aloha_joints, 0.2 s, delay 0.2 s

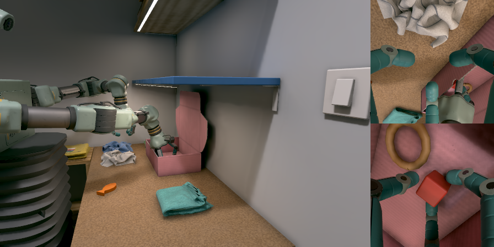R joints 82 -23 -91 36 -139 84 33, 627 190 25, 38 6 -92, -92 -7 -39, 41, tips 0 -28 145, 26 14 146, -25 14 146. L joints 102 58 -93 121 -121 109 97, 436 276 139, 10 -1 -99, 35 94 3, 47, tips 0 31 133, 27 -16 133, -27 -16 133. Torso joints 269. Base. Camera 463 -840 385, 23 96 -17, 97 -23 1
[1.786, 1.008, -1.628, 2.113, -2.116, 1.904, 1.699, 0.33, 0.000, 0.031, 0.133, 0.027, -0.016, 0.133, -0.027, -0.016, 0.133, 1.438, -0.393, -1.580, 0.627, -2.420, 1.468, 0.580, 0.29, 0.000, -0.028, 0.145, 0.026, 0.014, 0.146, -0.025, 0.014, 0.146, 0.269, 0.000, 0.000, 0.000]

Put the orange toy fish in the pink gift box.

[1.786, 1.008, -1.628, 2.113, -2.116, 1.904, 1.699, 0.33, 0.000, 0.031, 0.133, 0.027, -0.015, 0.132, -0.027, -0.015, 0.133, 1.454, -0.393, -1.575, 0.627, -2.413, 1.479, 0.577, 0.36, 0.000, -0.033, 0.146, 0.029, 0.017, 0.146, -0.029, 0.016, 0.146, 0.269, 0.000, 0.000, 0.000]
